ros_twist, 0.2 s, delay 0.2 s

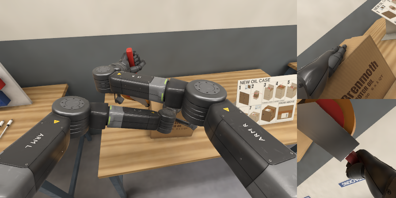R 617 9 1188, 44 -90 5, 88 41 -25, 0, tips 11 60 107, 21 40 78, 6 40 66, -9 35 64, -20 33 62. L 546 -135 941, 39 -15 -91, -85 31 -42, 30, tips 55 -104 74, 27 -144 97, 4 -154 101, -18 -146 97, -40 -122 85. Base. Head 0 43. Camera 75 3 1482, 72 0 -69, 0 -100 0

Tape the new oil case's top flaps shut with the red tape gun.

right_twist: {linear: {x: 0.002, y: -0.063, z: 0.038}, angular: {x: 0.32, y: -0.01, z: 0.00}}
right_gripper: {position: 0.000}
right_thumb: {thumb_x: 0.000, thumb_y: 0.000, thumb_z: 0.000}
right_index: {index_x: 0.000, index_y: 0.000, index_z: 0.000}
right_middle: {middle_x: -0.004, middle_y: -0.001, middle_z: -0.008}
right_ring: {ring_x: -0.002, ring_y: 0.000, ring_z: -0.005}
right_little: {little_x: 0.000, little_y: 0.000, little_z: 0.000}
left_twist: {linear: {x: 0.000, y: 0.000, z: 0.000}, angular: {x: 0.00, y: 0.00, z: 0.00}}
left_gripper: {position: 0.015}
left_thumb: {thumb_x: 0.000, thumb_y: 0.000, thumb_z: 0.000}
left_index: {index_x: 0.000, index_y: 0.000, index_z: 0.000}
left_middle: {middle_x: 0.000, middle_y: 0.000, middle_z: 0.000}
left_ring: {ring_x: 0.000, ring_y: 0.003, ring_z: 0.005}
left_little: {little_x: 0.000, little_y: 0.000, little_z: 0.000}
cmd_vel: {linear: {x: 0.000, y: 0.000}, angular: {z: 0.00}}
head: {pan: 0.00, tilt: 0.00}
